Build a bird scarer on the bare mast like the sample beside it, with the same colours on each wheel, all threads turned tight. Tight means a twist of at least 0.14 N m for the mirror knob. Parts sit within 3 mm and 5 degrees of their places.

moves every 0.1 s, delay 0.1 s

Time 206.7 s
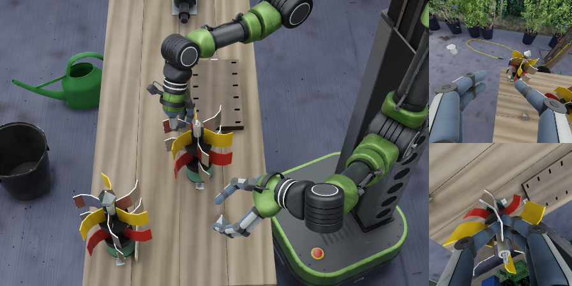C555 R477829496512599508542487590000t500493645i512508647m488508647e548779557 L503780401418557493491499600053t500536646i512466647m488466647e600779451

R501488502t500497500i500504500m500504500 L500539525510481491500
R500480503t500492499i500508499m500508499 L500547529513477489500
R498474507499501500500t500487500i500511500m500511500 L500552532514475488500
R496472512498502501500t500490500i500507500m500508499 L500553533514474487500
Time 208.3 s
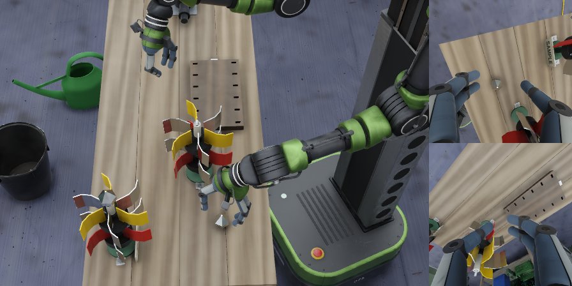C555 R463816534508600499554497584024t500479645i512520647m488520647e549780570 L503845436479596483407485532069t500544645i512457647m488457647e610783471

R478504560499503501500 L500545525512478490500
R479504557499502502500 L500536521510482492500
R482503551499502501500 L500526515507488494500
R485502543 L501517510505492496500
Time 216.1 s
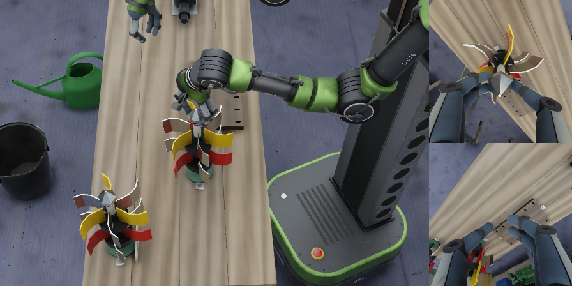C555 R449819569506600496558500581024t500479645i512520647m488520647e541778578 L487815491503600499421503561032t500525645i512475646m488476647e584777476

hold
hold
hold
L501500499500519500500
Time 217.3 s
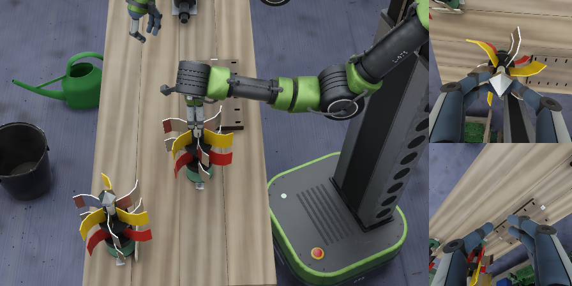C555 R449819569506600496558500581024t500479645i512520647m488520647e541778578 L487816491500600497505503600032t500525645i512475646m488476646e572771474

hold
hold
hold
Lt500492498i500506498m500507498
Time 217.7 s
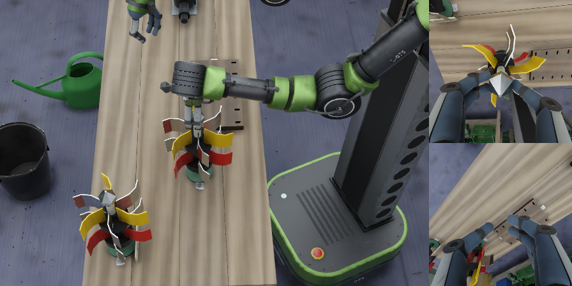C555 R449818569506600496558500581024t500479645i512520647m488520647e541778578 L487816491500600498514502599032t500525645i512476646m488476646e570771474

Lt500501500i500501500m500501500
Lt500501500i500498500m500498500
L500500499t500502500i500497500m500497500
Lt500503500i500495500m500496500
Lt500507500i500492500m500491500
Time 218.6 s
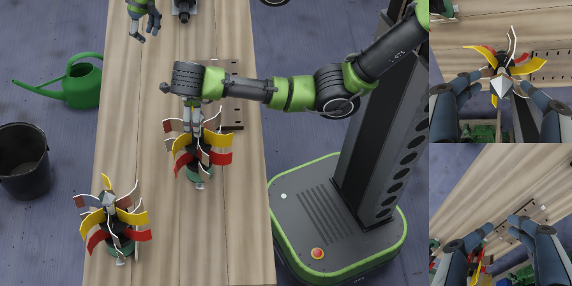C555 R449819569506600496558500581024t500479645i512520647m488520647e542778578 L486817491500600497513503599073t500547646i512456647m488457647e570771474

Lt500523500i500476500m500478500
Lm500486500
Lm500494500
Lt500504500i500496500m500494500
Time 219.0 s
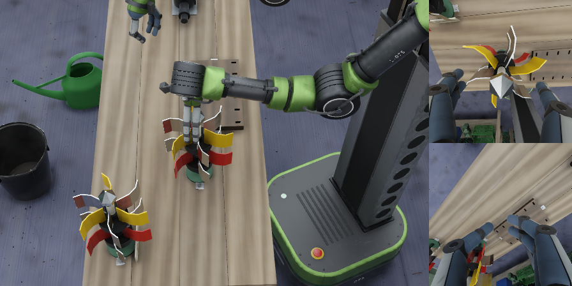C555 R449819569506600496558500581024t500479645i512520647m488520647e542778578 L486817491500600497513503599126t500573646i512428647m488431647e570771474

L502500499500498500500t500502500i500498500
L504500497500490500500
L506499495500483500500
L507499494501477500500
L507499493501475501500
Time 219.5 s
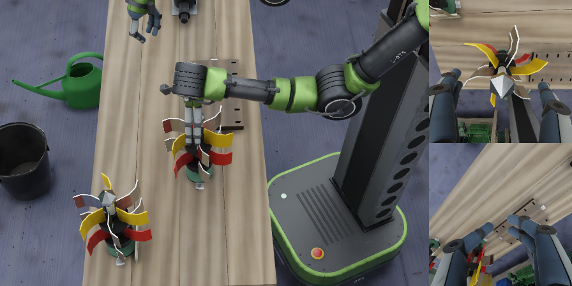C555 R449819569506600496558500581024t500479645i512520647m488520647e542778578 L487817491500600497505503600126t500575646i512426647m488426647e572772474

L508499493501474501500
L508499493501474501500
L507499493501475501500
L507499494501475501500
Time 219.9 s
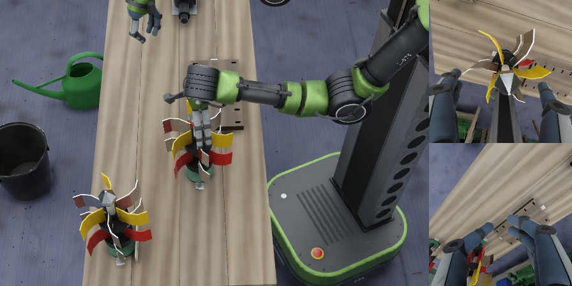C555 R449819569506600496558500581024t500479645i512520647m488520647e542778578 L488817489501600498480502598126t500575646i512426647m488426647e578775473

L507499494501475501500
L508499494501474500500
L508499493500474500500
L507499494500477500500
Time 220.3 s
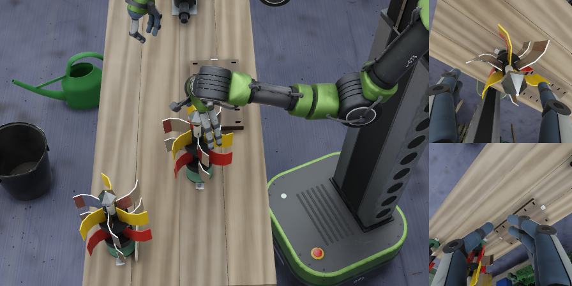C555 R449819569506600496558500581024t500479645i512520647m488520647e541778578 L491816487500600500450500587126t500575646i512426647m488426647e584777473

L506499496500484501500
hold
hold
hold
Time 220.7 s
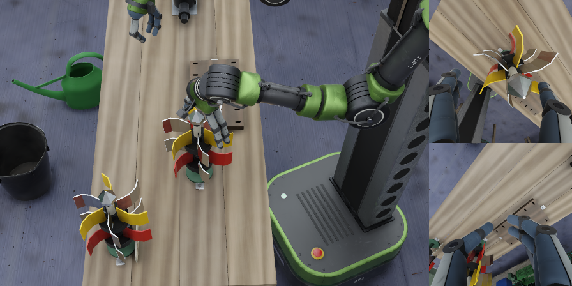C555 R449819569506600496558500581024t500479645i512520647m488520647e541778578 L492816485500600500433500574126t500575646i512426647m488426647e589779474

hold
L511499498
L521499497
L528500496
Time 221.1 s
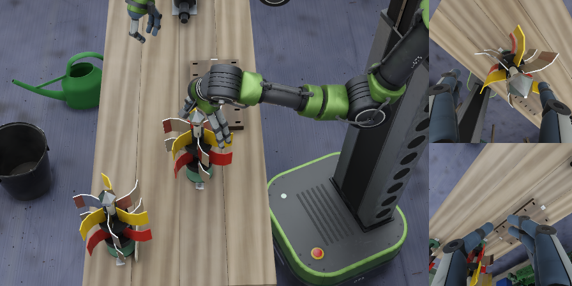C555 R449819569506600496558500581024t500479645i512520647m488520647e541778578 L493816485500600500433500574126t500575646i512426647m488426647e589779474

L529500495
L526500491
L522500486
L517500481t500497501
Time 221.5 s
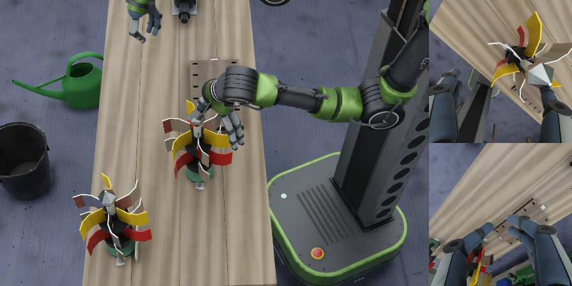C555 R449819569506600496558500581024t500479645i512520647m488520647e541778578 L502816484499600500433500574126t500578644i512426647m488426647e597781473

L511500477
L503500474t500495502
L494499473t500495502
L485499475t500495502
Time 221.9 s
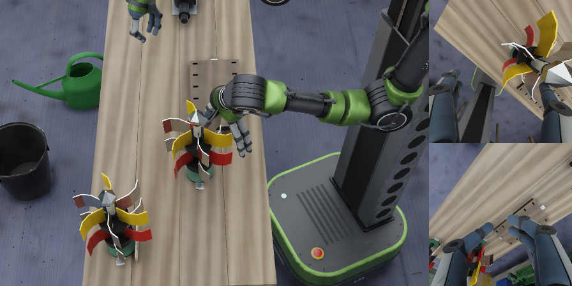C555 R450818569506600496558500581024t500479645i512520647m488520647e541778578 L506816478500600500435500576126t500575645i512426647m488426647e601782472

L479500480
L477500489t500502499
L477499497t500504499
L479498506t500506498
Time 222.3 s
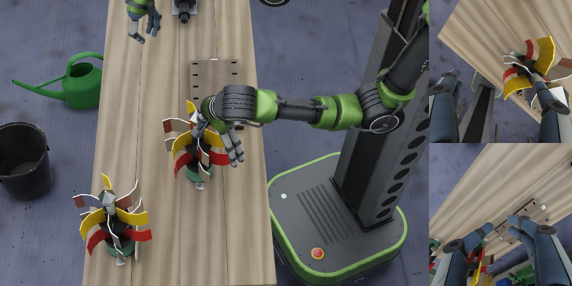C555 R449819568506600496558500581024t500479645i512520647m488520647e541778578 L500817471500600500433500574126t500569648i512426647m488426647e596781471

L482498513t500507498
L486498518t500507497
L491499522t500507497
L498499524
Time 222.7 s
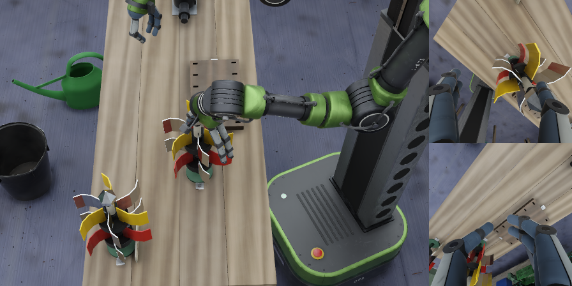C555 R449819569506600496558500581024t500479645i512520647m488520647e542778578 L493816475500600500432500574126t500574646i512426647m488426647e590779471

L506500524
L514500521
L519500516
L523500509t500498501
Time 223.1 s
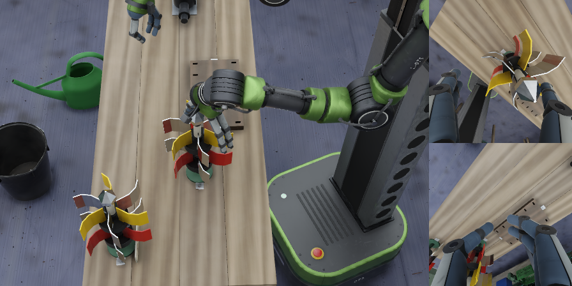C555 R449819569506600496558500581024t500479645i512520647m488520647e542778578 L495816482500600500432500574126t500579644i512426647m488426647e591780473

L524500502t500497501
L523499494t500497501
L521499488t500496502
L517500481t500495502
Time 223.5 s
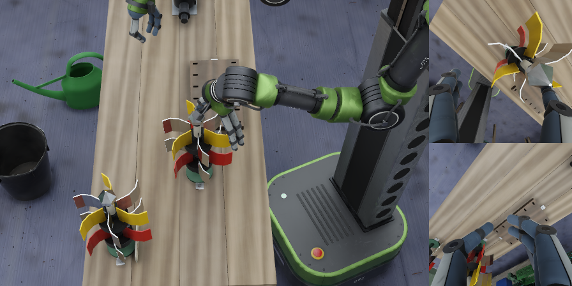C555 R449819569506600496558500581024t500479645i512520647m488520647e541778578 L502816483500600500433500574126t500579644i512426647m488426647e597781473

L511500477t500494503
L503500474t500494503
L495500473t500494503
L486500475t500495502
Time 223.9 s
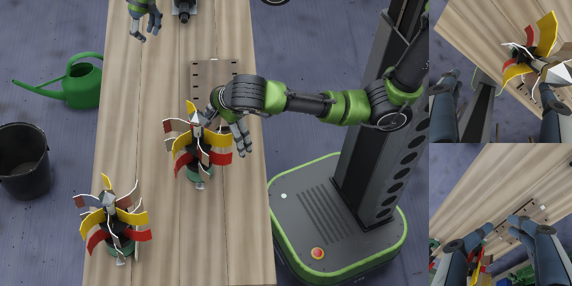C555 R450818569505600496558500581024t500479645i512520647m488520647e541778578 L506817478500600500435500576126t500575646i512426647m488426647e601782472

L479500480
L476500489t500502499
L477499497t500504498
L480498506t500506497
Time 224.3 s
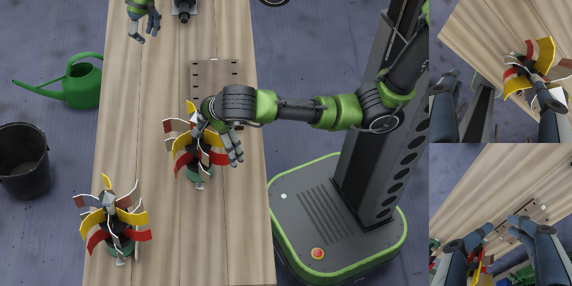C555 R449819568506600496558500581024t500479645i512520647m488520647e541778578 L499817471500600500433500574126t500569648i512426647m488426647e596781471

L482498513t500507497
L486498518t500508497
L492499521t500507497
L499499523t500506497
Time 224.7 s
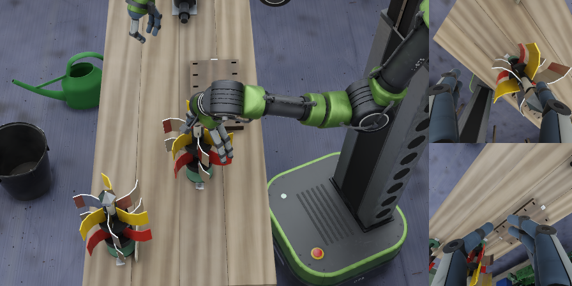C555 R449818569506600496558500581024t500479645i512520647m488520647e542778578 L493817475500600500432500574126t500574646i512426647m488426647e590779471

L506500523t500504498
L513500521
L519500516
L523499509t500498501
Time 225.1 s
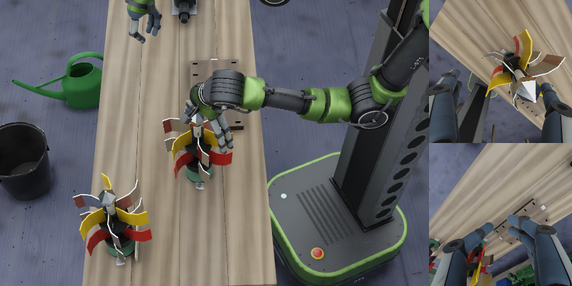C555 R449819569506600496558500581024t500479645i512520647m488520647e542778578 L495817482500600500432500574126t500579643i512426647m488426647e591780473

L525499502t500497502
L523500494t500497502
L521500488t500495503
L517500482t500494503
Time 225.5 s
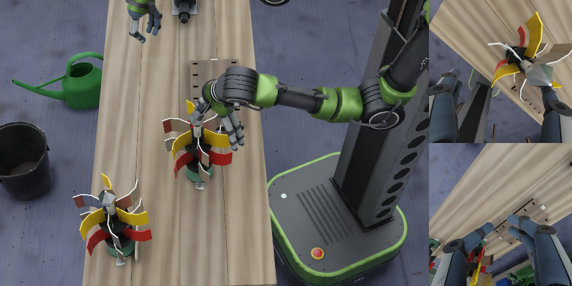C555 R449819569506600496558500581024t500479645i512520647m488520647e541778578 L502817483500600500433500574126t500580643i512426647m488426647e597781473

L511500477t500493503
L503500474t500492503
L495501473
L486500475t500495502
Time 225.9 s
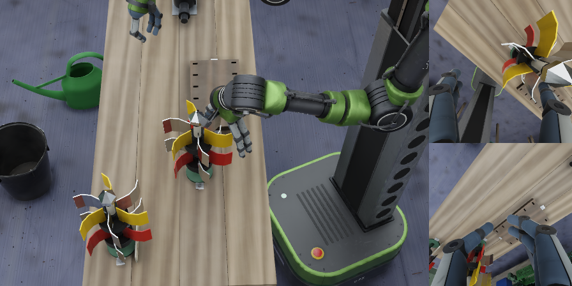C555 R450818569505600496558500581024t500479645i512520647m488520647e541778578 L506817478500600500435500576126t500574646i512426647m488426647e601782472

L481500480
L485500488t500502499
Lt500504498
Lt500505498
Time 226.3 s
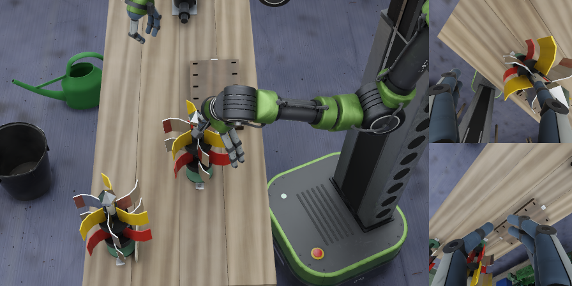C555 R449819568506600496558500581024t500479645i512520647m488520647e541778578 L500817471500600500433500574126t500569648i512426647m488426647e596781471

Lt500506498
L501498501t500507497
Lt500508497
L496499501
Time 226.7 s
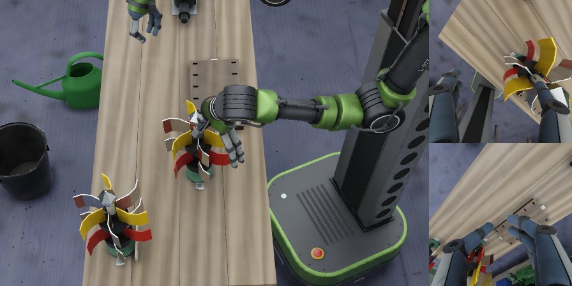C555 R450818569506600496558500581024t500479645i512520647m488520647e542778578 L501817471500600500432500574126t500571647i512426647m488426647e596781471

L488498502t500509496
L483498506t500509496
L480498511t500510496
L483498517t500510496
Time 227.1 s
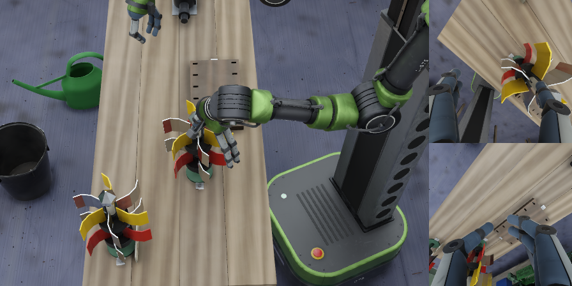C555 R449818568506600496558500581024t500479645i512520647m488520647e541778578 L497817471500600499432501574126t500573646i512426647m488426647e593780470

L488498521t500508496
L496499523
L502499523t500501499
L509500521t500499500
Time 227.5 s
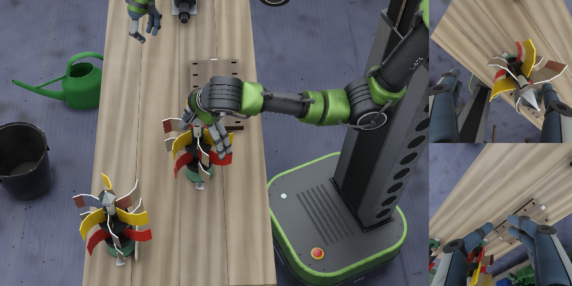C555 R449819569506600496558500581024t500479645i512520647m488520647e542778578 L493817478500600500432500574126t500582642i512426647m488426647e589779472

L514500517t500495503
L519500512t500495503
L523500507
L524500500t500496502
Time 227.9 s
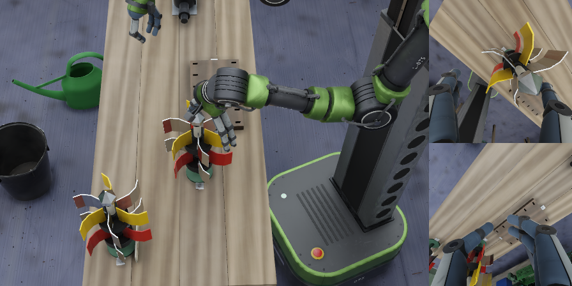C555 R449819569506600496558500581024t500479645i512520647m488520647e541778578 L497817484500600500433500574126t500579644i512426647m488426647e593780473

L524500493t500495502
L521500486t500494502
L516500480t500494502
L509500476t500494502
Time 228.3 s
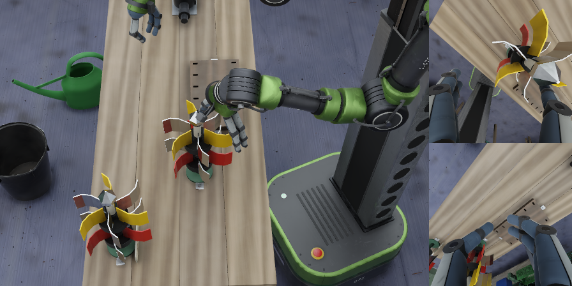C555 R449819569506600496558500581024t500479645i512520647m488520647e541778578 L503817483500600500433500574126t500578645i512426647m488426647e599782473

L501500474
L492500474t500496502
L485500477
L480499484t500502500
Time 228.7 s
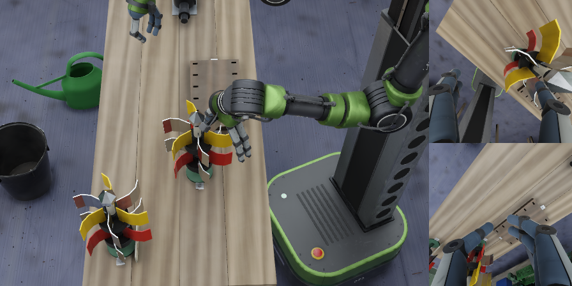C555 R450818569506600496558500581024t500479645i512520647m488520647e541778578 L505817475500600500434500575126t500570647i512426647m488426647e600782472

L478499491t500504499
L478498499t500505498
L480499507t500506497
L482499513t500507497
